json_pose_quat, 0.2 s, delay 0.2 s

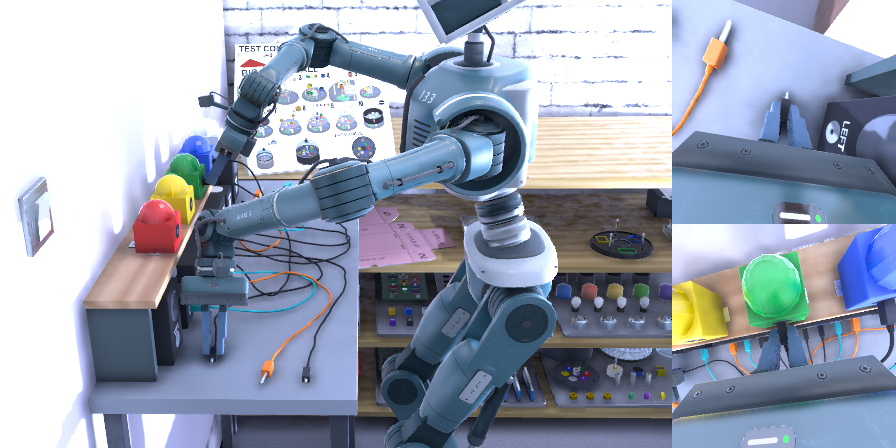R 549 -4 192, 49 -1 -87, -2 -100 0, 12. L 505 379 17, 2 50 -87, 100 3 4, 12. Base. Camera 271 1647 780, 1 -92 -39, -100 -1 -1
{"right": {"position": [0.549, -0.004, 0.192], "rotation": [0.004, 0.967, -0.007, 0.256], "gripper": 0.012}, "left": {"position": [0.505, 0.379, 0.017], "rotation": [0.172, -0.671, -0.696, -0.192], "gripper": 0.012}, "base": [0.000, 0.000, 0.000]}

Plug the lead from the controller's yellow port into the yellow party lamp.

{"right": {"position": [0.551, -0.004, 0.192], "rotation": [0.001, 0.965, -0.008, 0.263], "gripper": 0.027}, "left": {"position": [0.507, 0.379, 0.014], "rotation": [0.171, -0.671, -0.695, -0.191], "gripper": 0.000}}
